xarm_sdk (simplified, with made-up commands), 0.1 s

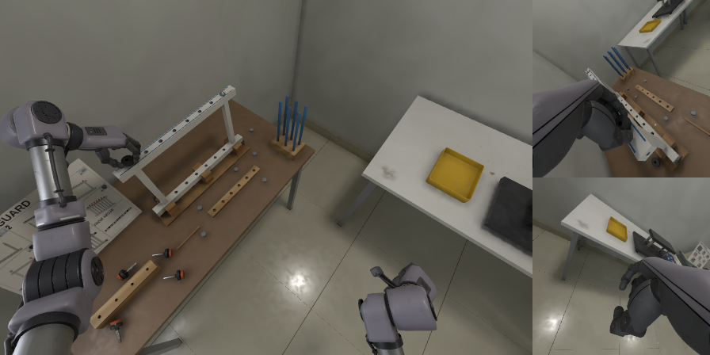R 262 -379 205, 0 0 -100, 42 -91 0, 17, tips 15 24 109, 23 69 110, 5 44 74, -11 40 66, -27 37 60. L 648 347 362, 1 1 -100, -50 87 0, 25, tips 15 -26 124, 22 -65 125, 5 -67 126, -12 -43 56, -28 -40 51. Base. Head -6 60. Camera 226 -7 923, 50 -6 -87, -11 -99 0
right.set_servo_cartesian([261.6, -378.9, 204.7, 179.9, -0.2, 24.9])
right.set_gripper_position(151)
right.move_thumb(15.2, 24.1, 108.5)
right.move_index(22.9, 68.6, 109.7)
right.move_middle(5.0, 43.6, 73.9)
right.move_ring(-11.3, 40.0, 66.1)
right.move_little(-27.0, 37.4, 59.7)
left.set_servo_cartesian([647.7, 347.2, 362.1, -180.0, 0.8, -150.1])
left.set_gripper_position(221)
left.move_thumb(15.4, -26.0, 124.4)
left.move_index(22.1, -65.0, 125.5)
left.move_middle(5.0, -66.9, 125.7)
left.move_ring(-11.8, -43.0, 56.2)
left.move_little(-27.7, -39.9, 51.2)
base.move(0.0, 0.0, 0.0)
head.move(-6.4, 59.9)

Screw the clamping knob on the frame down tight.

right.set_servo_cartesian([261.6, -379.2, 204.8, 179.9, -0.1, 24.9])
right.set_gripper_position(153)
right.move_thumb(15.1, 24.2, 108.5)
right.move_index(23.0, 67.9, 109.6)
right.move_middle(5.0, 44.0, 74.2)
right.move_ring(-11.3, 39.9, 66.2)
left.set_servo_cartesian([647.9, 346.6, 363.0, -179.4, 0.7, -163.7])
left.set_gripper_position(226)
left.move_thumb(14.9, -26.0, 124.3)
left.move_index(22.0, -65.4, 125.2)
left.move_middle(5.0, -67.5, 125.3)
left.move_ring(-11.7, -42.3, 56.2)
left.move_little(-27.5, -40.0, 51.1)
base.move(0.1, 0.2, 0.0)
